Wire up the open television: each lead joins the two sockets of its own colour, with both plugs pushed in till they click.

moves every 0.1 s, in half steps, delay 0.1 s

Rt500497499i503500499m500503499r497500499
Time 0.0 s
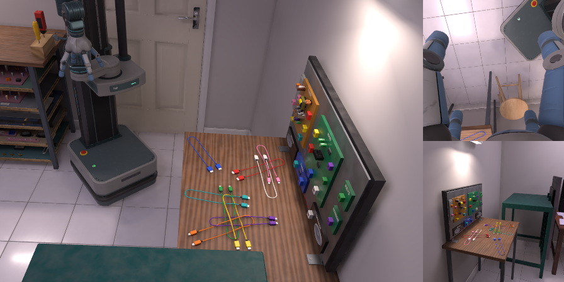C538 R372697616500600500577500564160t500407658i593500658m500593658r407500658e349641682

Rt500482490i518500490m500518490r482500490
Rt500475485i521500488m500521488r479500488
Ri519500488m500519488r481500488
Ri513500491m500513491r487500491
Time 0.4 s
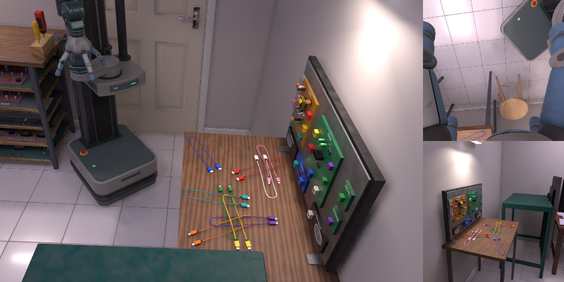C538 R372697616500600500577500564160t500387647i609500649m500609649r391500649e349641682

hold
hold
hold
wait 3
R507496496496502499500
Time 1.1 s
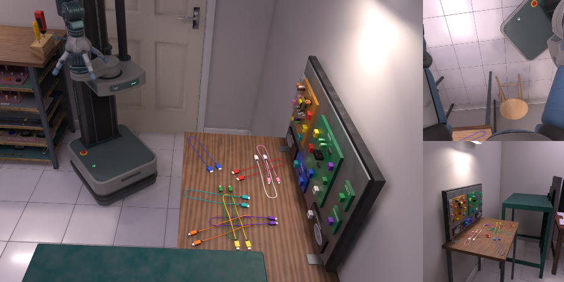C538 R372697616500600500577500564160t500381643i618500643m500618643r382500643e349641682

R525488489492506494500
R550476479483512489500e500502500
R572462473476516482500e506504503
R598450476472520472500e506504506
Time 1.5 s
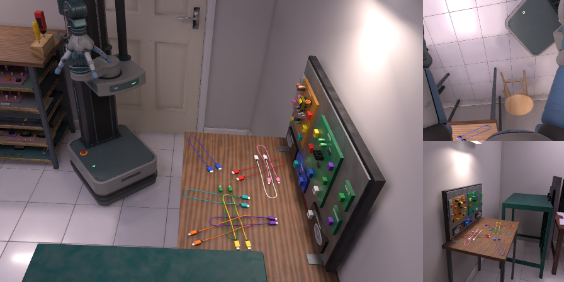C538 R377694614504600493580501560160t500381643i618500643m500618643r382500643e349641683

R615436485473522462500e503506506
R624426500476520453500e503506506
R630418517483518449500e503506506
R624418534492514446500e501506504
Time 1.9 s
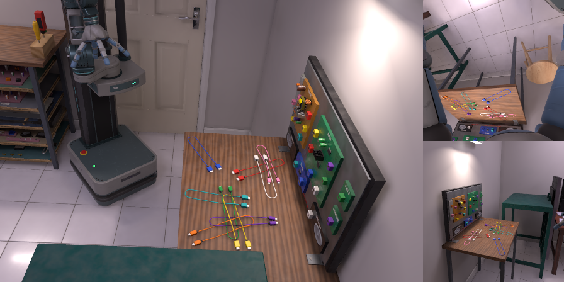C538 R401681610525593472587490548160t500381643i618500643m500618643r382500643e351643684

R609422547500510449500e499506504
R589432552504506456500e497506503
R568446548507502465500e497504503
R545464537506498475500e499502501
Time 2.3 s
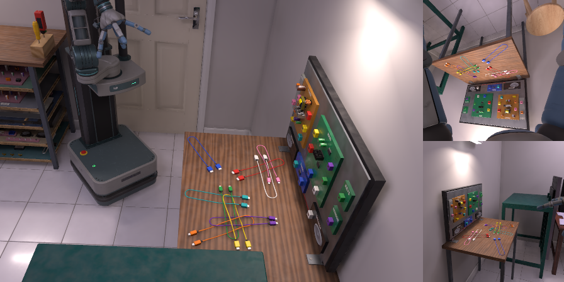C538 R424665619552578466583462540160t500381643i618500643m500618642r382500643e351644685

R521482518503498486500
R507494507
hold
hold
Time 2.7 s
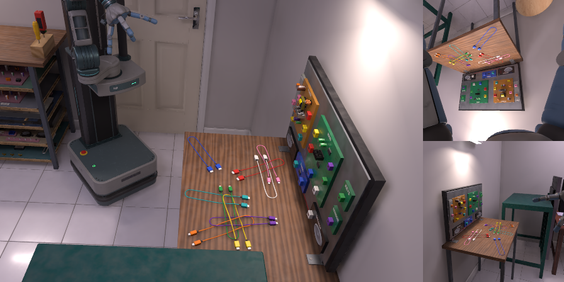C538 R430659624561572468578451539160t500381643i618500643m500618642r382500643e351645685

R499500499
hold
B502500494
B504500483
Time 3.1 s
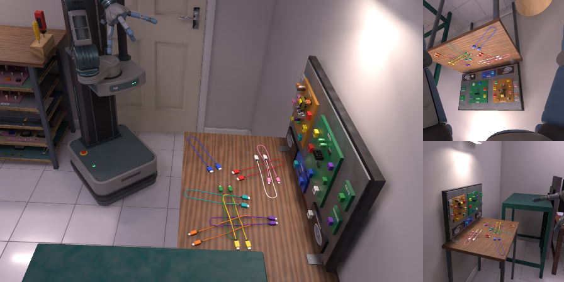C538 R430659624561572468578451539160t500381643i618500643m500618642r382500643e351645685

B508500469
R499500499 B511500457
B514499447
B516499438
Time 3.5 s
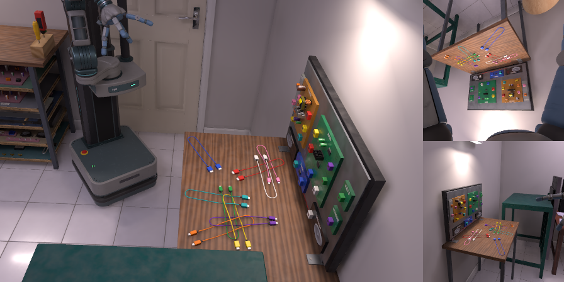C538 R425659617558572463581451533160t500381643i618500643m500618642r382500643e351645684

R499500499 B518499432
B519499429
B520499426
B520499425
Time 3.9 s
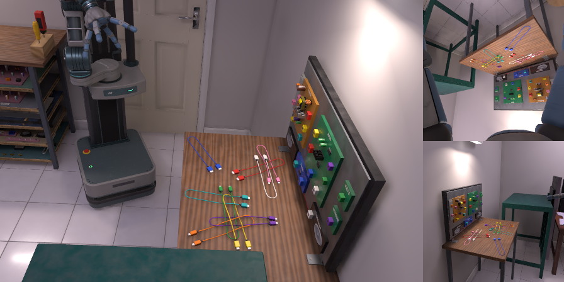C538 R408659601550572452586451516160t500381643i618500643m500618642r382500643e350645682

B519499427
B517499432
B516499440
B514499449
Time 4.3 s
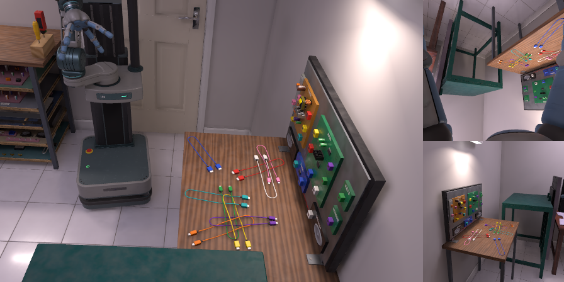C538 R387659587538572442587451496160t500381643i618500643m500618642r382500643e348645680

B511499459
R501500501 B507499471
B504499484
R503500500 B503499495
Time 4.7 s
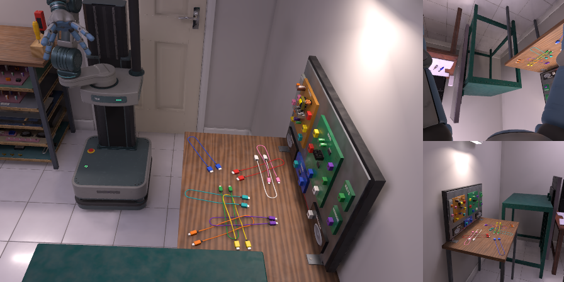C538 R373659582530572438586451485160t500381643i618500643m500618642r382500643e346645679

B506499501
B512500502
B519500501
B526500501
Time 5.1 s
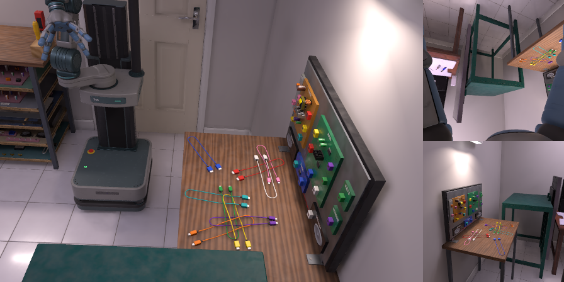C538 R372659580529572437586451484160t500381643i618500643m500618642r382500643e347645676

B533500501
B539500501
B545500501
R500500500 B551500501
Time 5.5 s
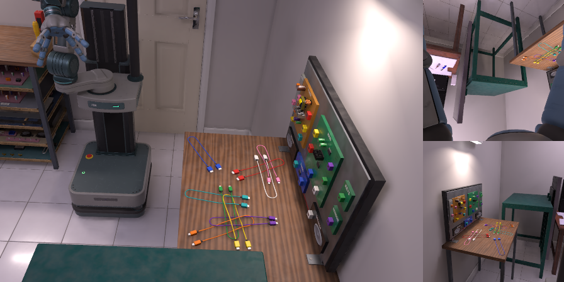C538 R373659565529572437586451484160t500381643i618500643m500618642r382500643e347645662

B555500501
B559500501
B563500501
B566500500
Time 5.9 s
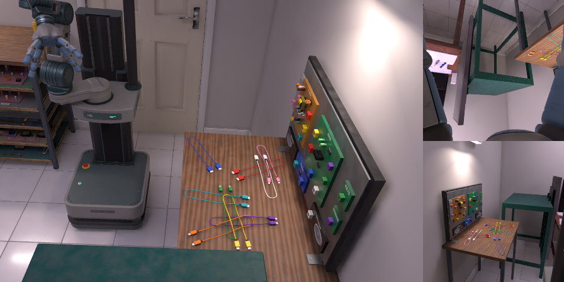C538 R374659541529572438586451484160t500381643i618500643m500618642r382500643e348645638

B568500500
B569500500
B570500500
B571500500
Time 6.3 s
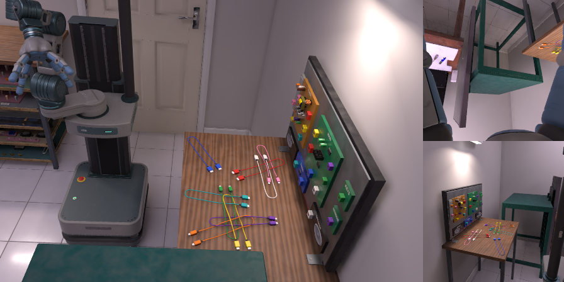C538 R375659511529572438586451484160t500381643i618500643m500618642r382500643e349645607

B570500500
B568500500
B566500500
B563500500
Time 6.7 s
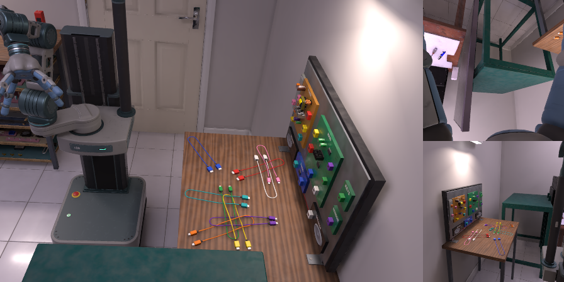C538 R376659479530572438586451484160t500381643i618500643m500618642r382500643e350645576

B559500500
B555500500
B550500500
B545500500
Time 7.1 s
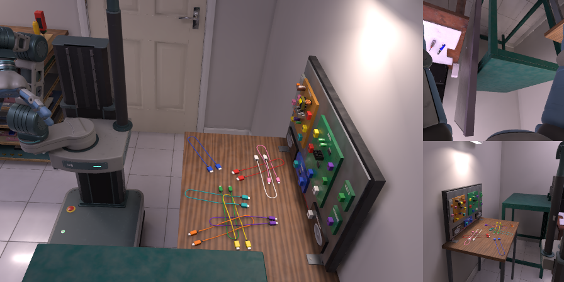C538 R377659456530572438586451484160t500381643i618500643m500618642r382500643e351645549

B540500500
B533500500
B526500500
B520500500
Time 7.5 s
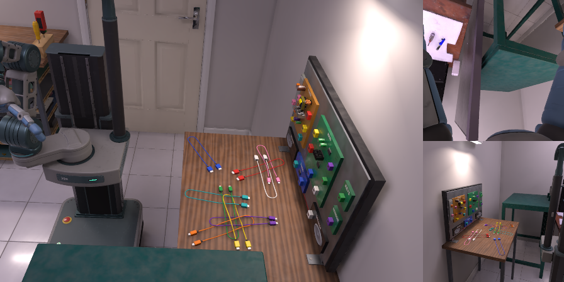C538 R378660434530573438586451484160t500381643i618500643m500618642r382500643e352645531

B513500500
B506500500
B502500502
B502500508
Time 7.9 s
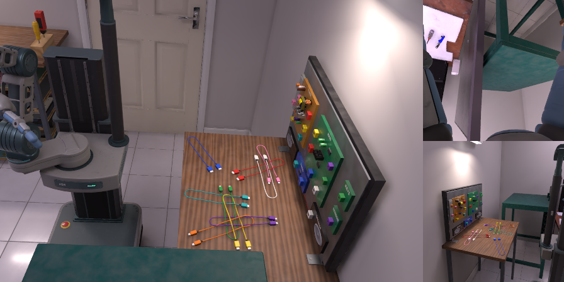C538 R378660428530573438586451484160t500381643i618500643m500618642r382500643e352645525

B504500516
B506500525
R501500499 B508500533
B510500540
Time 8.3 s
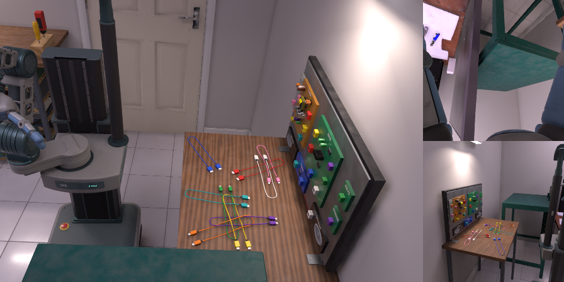C538 R383659427532572439587451488160t500381643i618500643m500618642r382500643e353645522

B512500546
B513500552
R501500501 B515500558
B516501564
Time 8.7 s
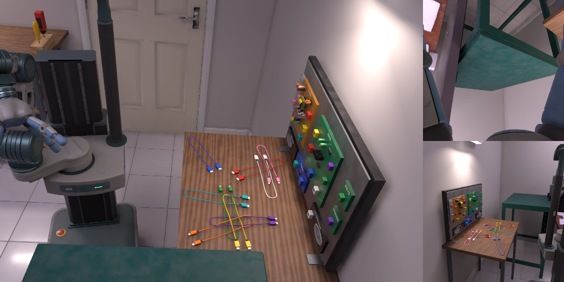C538 R396659423539572443587451498160t500381643i618500643m500618642r382500643e356645513

B518501569
B519501573
R501500499 B520501576
B520501580
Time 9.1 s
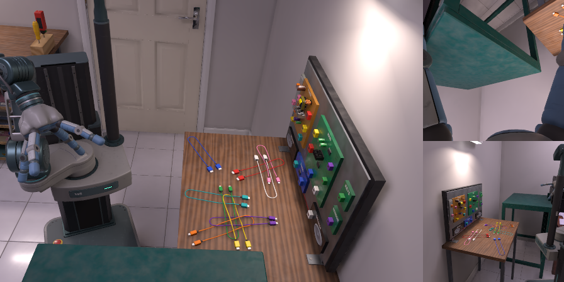C538 R423659421551572453586451518160t500381643i618500643m500618642r382500643e362645501

R501500501500498500500 B520502583
B521502584
R500500500500500500500 B522502584
R501500499 B522502583
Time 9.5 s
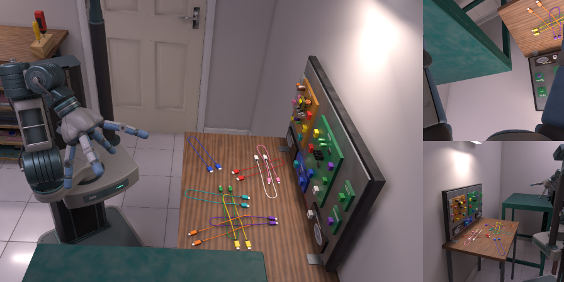C538 R451659426561572468578451539160t500381643i618500643m500618642r382500643e373645488

B521502583
B520502580
B520502577
B520502574
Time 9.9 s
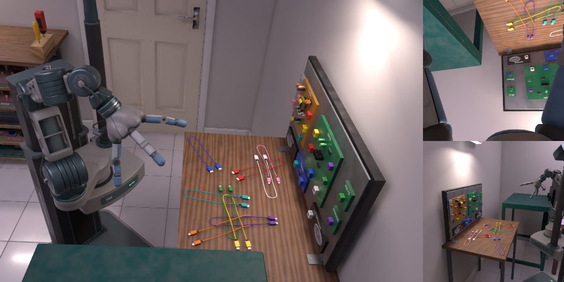C538 R479659437567572484566451557160t500381643i618500643m500618642r382500643e387645478

B519502571
B517502566
B516501560
B515501555
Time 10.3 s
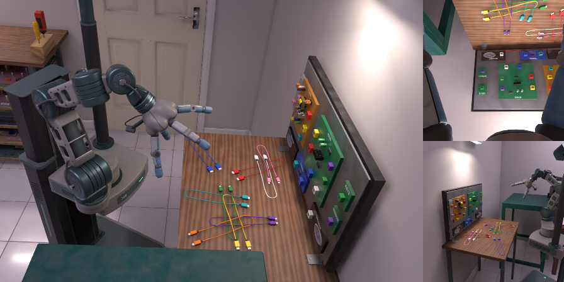C538 R500659453569572499552451570160t500381643i618500643m500618642r382500643e402645472

B513501550
B511501545
B510501537
R499500499 B508501530
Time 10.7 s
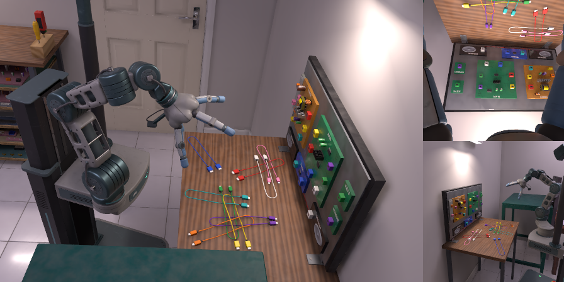C538 R511659465568572509541451577160t500381643i618500643m500618642r382500643e412645470

B506501523
B504501516
R499500499 B502501508
hold
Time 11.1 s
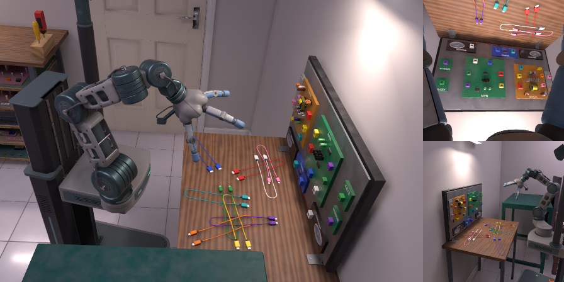C538 R517659474567572515534451580160t500381643i618500643m500618642r382500643e418645470

R499498499
hold
hold
hold
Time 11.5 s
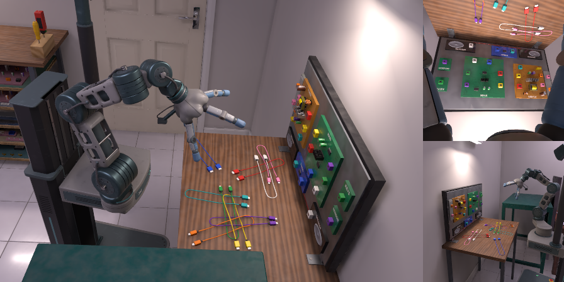C538 R518659474567572516534451581160t500381643i618500643m500618642r382500643e418644469

R500498500 B500500500
R500490500e500490500
R500474500e500474500
R500458500e501460499
R500450500e503454494
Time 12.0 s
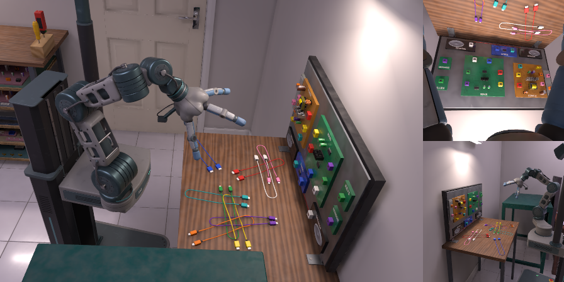C538 R518657474567572516534451581160t500381643i618500643m500618642r382500643e418642469

R500448500e503454494
R500456500e500456500
R500470500e494462508
hold
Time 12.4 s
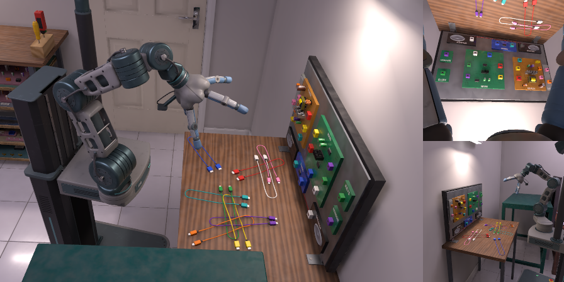C538 R518646474567572516534451581160t500381643i618500643m500618642r382500643e418632468

hold
hold
hold
hold
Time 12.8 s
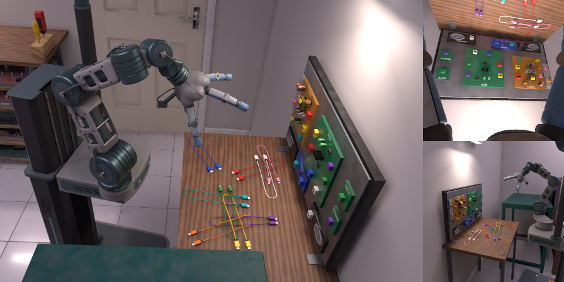C538 R518645474567572516534451581160t500381643i618500643m500618642r382500643e418630469

Rt500512509i491500507m500491507r509500507
Rt500527515i479500513m500479513r521500513
Rt500526514i481500512m500481512r519500512
Rt500542514i477500511m500477511r523500511
Rt500542508i476500509m500476509r524500509
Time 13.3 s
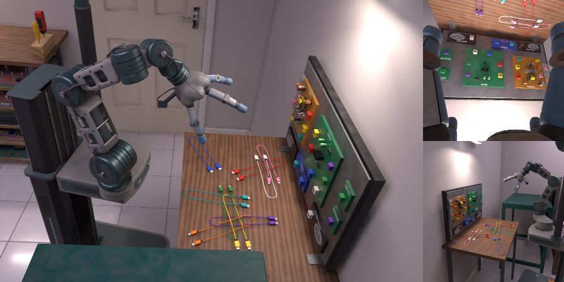C538 R518645474567572516534451581160t500404656i603500653m500603653r397500653e418630469

Rt500536504i476500508m500476508r524500508
Rt500525498i476500506m500476506r524500506
Rt500519495i475500504m500475504r525500504
Rt500516494i479500502m500479502r521500502
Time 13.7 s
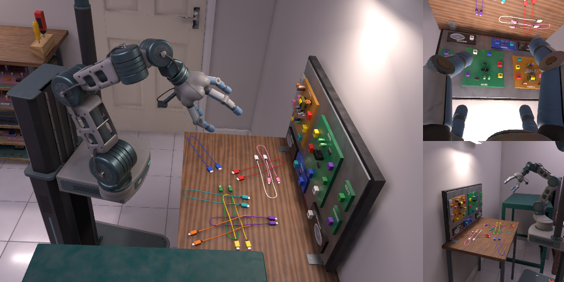C538 R518645474567572516534451581111t500448663i577500662m500577662r423500662e418630469

Ri484500501m500484501r516500501
Ri488500499m500488499r512500499
Ri491500498m500490498r510500498
Ri492500498m500492498r508500498
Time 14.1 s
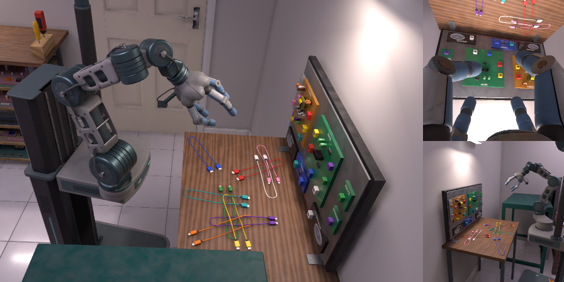C538 R518645474567572516534451581074t500463657i556500664m500556664r444500664e418630469

R514512500504500499500t500505500i522500494m500522494r478500494
R537532500511498500500i513500494m500513494r487500494
R559552497517496500500t500505500i498500495m500499495r501500495
R574568494521496499500t500505500i497500497m500497497r502500497
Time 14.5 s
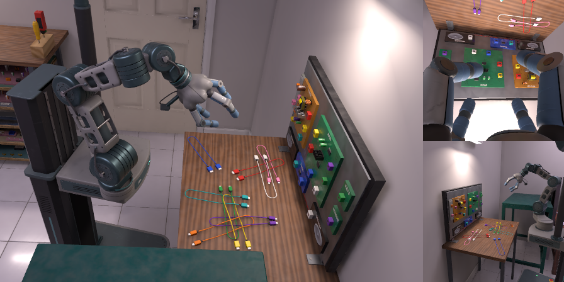C538 R521648474567572519533448579077t500467657i563500660m500563660r437500660e419630470

R578576496523498497500i490500499m500489499r511500499
R581578496520500497500i488500500m500488500r512500500
R578580493517502497500
R574584492514504497500i488500500m500488500r512500500
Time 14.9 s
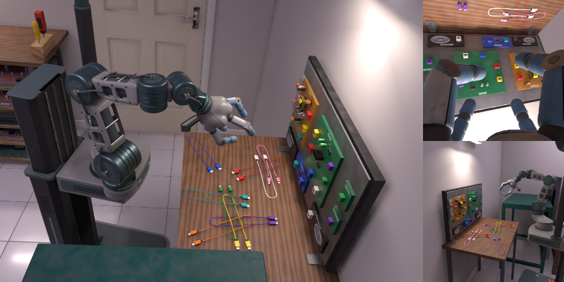C538 R537663474567567531531437571062t500471657i553500658m500553657r447500658e429627469

R569586490510504496500i488500500m500488500r512500500
R566588490506506497500i487500500m500487500r513500500
R562592489501508499500i487500500m500488500r513500500
R558596487497508497500t500504499i495500498m500495498r505500498
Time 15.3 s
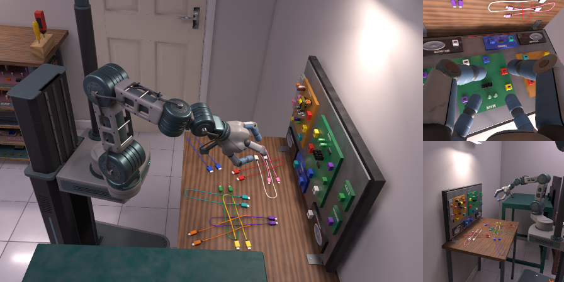C538 R552681472569564535532431565048t500472657i539500658m500538658r461500658e442625465

R554598486494508497500t500515494i479500491m500478491r521500491
R550598485490508499500t500503499i494500498m500494498r506500498
R545600486487508499500t500510495i480500492m500480492r520500492
R541602487484506499500t500491503i506500504m500506504r494500504
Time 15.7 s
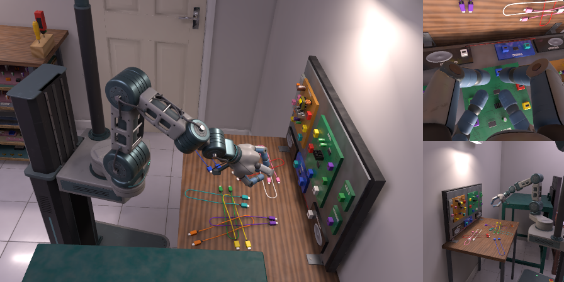C538 R564701469571564529534432565022t500481654i522500653m500522653r477500653e458625462

R538604485482506499500t500492503
R534606483479504501500
R528604486479504501500
R523600489482502499500m500502501
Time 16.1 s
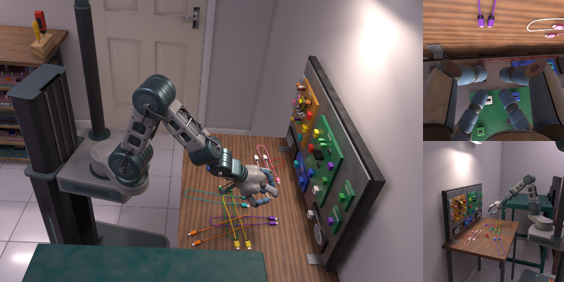C538 R572723465572567519536441572034t500473657i526500656m500526656r474500656e476629460

R514590492486502500500
R508574494492502500500
R504550499
R501524499
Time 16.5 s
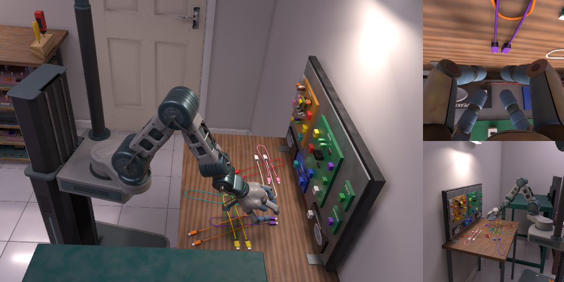C538 R576742463572568511537448577037t500472657i528500657m500528657r472500657e492637459

hold
hold
R510520501
R518542501
